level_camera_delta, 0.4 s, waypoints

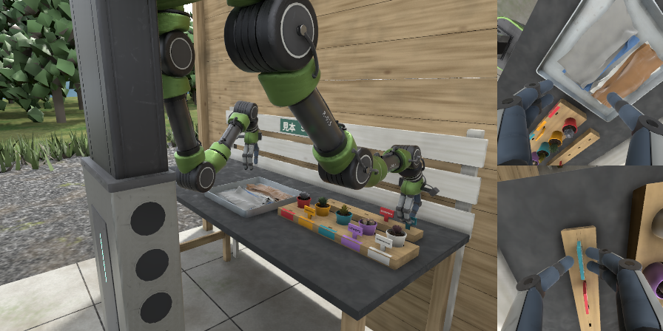R 544 451 1019, 0 100 0, -82 0 -57, 17, tips 0 -18 146, 12 17 147, -12 17 147. L 12 328 1310, 1 100 0, 32 0 95, 79, tips 0 49 145, 12 -47 147, -12 -48 147. Base. Camera 1320, 0 25 97, 100 1 0

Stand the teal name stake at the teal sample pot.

R500500500500500500484t500508500i500491500m500491500 L500500500500500500501t500500500i500500500m500500500 B500500500
